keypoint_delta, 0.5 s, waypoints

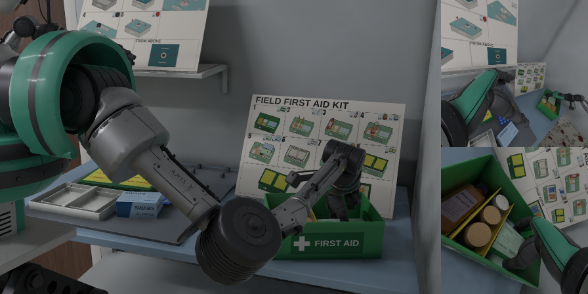R 265 462 894, 26 96 -3, 0 3 100, 74, tips 14 0 124, 23 89 125, 7 89 126, -10 42 58, -22 42 52. L -263 121 1111, 71 55 -43, -55 7 -83, 96, tips 15 12 123, 21 -106 124, 4 -106 125, -13 -107 122, -28 -104 102. Base. Camera 507, 0 29 96, 100 1 0

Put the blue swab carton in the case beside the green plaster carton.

R497494540488459430505515428t501501500i500503500m500503500r500499506l501498506 L500500500
